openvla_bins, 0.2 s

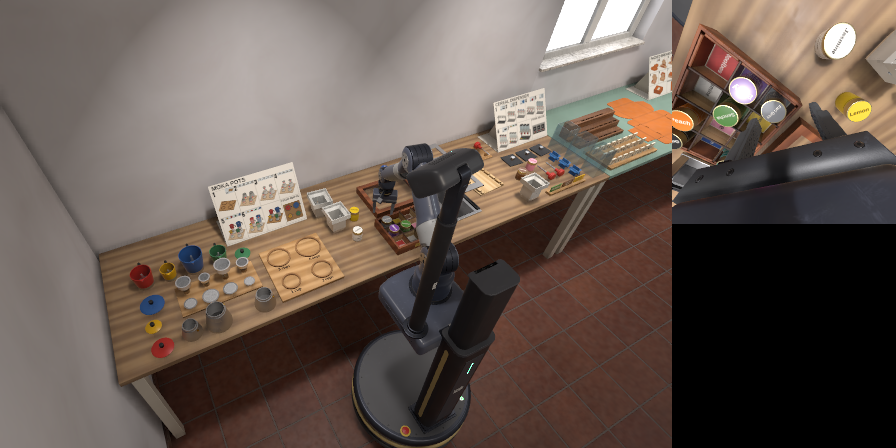R 225 -63 1977, -2 69 72, -99 -10 7, 72. Base. Camera 1510, 1 -70 -72

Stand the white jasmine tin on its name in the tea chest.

106 130 117 129 107 107 166 128 128 128
